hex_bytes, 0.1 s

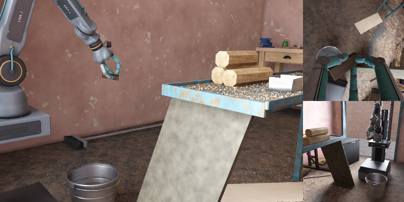R -174 174 1490, 46 82 33, 60 -2 -80, 25, tips 0 -24 146, 11 7 142, -21 13 146. Camera 970, 1 20 98, 100 -3 0

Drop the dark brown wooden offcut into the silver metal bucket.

7377908C48657B37CFEE7800800800800800800800800800
